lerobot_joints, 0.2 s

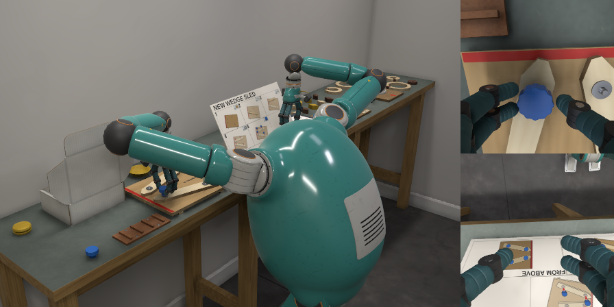R joints 137 119 -99 127 111 -99 -54, 318 -398 168, 0 0 -100, 0 100 0, 49, tips 0 -34 146, 12 32 147, -12 32 147. L joints 118 67 -92 113 -77 77 61, 450 163 64, 0 0 -100, 99 -11 0, 38, tips 0 28 146, 12 -27 146, -12 -27 147. Torso joints 435. Base. Camera -727 1209 865, 59 -70 -40, -76 -64 0
{"right_j1.pos": 136.5, "right_j2.pos": 118.7, "right_j3.pos": -98.8, "right_j4.pos": 127.3, "right_j5.pos": 111.1, "right_j6.pos": -99.0, "right_j7.pos": -53.7, "right_grip.pos": 39, "right_thumb_x.pos": 0.0, "right_thumb_y.pos": -33.7, "right_thumb_z.pos": 145.6, "right_index_x.pos": 11.5, "right_index_y.pos": 32.2, "right_index_z.pos": 146.7, "right_middle_x.pos": -11.5, "right_middle_y.pos": 32.2, "right_middle_z.pos": 146.7, "left_j1.pos": 117.5, "left_j2.pos": 67.3, "left_j3.pos": -92.5, "left_j4.pos": 113.0, "left_j5.pos": -76.6, "left_j6.pos": 76.8, "left_j7.pos": 61.3, "left_grip.pos": 30, "left_thumb_x.pos": 0.0, "left_thumb_y.pos": 28.3, "left_thumb_z.pos": 145.8, "left_index_x.pos": 11.5, "left_index_y.pos": -26.9, "left_index_z.pos": 146.5, "left_middle_x.pos": -11.5, "left_middle_y.pos": -27.0, "left_middle_z.pos": 146.7, "t1.pos": 435.1, "forward.pos": 0.0, "left.pos": 0.0, "turn_left.pos": 0.0}

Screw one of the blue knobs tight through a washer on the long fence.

{"right_j1.pos": 136.5, "right_j2.pos": 118.7, "right_j3.pos": -98.9, "right_j4.pos": 127.3, "right_j5.pos": 111.0, "right_j6.pos": -98.9, "right_j7.pos": -53.8, "right_grip.pos": 39, "right_thumb_x.pos": 0.0, "right_thumb_y.pos": -33.3, "right_thumb_z.pos": 145.7, "right_index_x.pos": 11.5, "right_index_y.pos": 32.5, "right_index_z.pos": 146.7, "right_middle_x.pos": -11.5, "right_middle_y.pos": 32.5, "right_middle_z.pos": 146.7, "left_j1.pos": 118.8, "left_j2.pos": 67.2, "left_j3.pos": -94.2, "left_j4.pos": 113.2, "left_j5.pos": -76.4, "left_j6.pos": 76.1, "left_j7.pos": 90.4, "left_grip.pos": 30, "left_thumb_x.pos": 0.0, "left_thumb_y.pos": 28.4, "left_thumb_z.pos": 145.8, "left_index_x.pos": 11.5, "left_index_y.pos": -27.1, "left_index_z.pos": 146.4, "left_middle_x.pos": -11.5, "left_middle_y.pos": -27.1, "left_middle_z.pos": 146.7, "t1.pos": 435.4, "forward.pos": 0.0, "left.pos": -0.1, "turn_left.pos": 0.0}
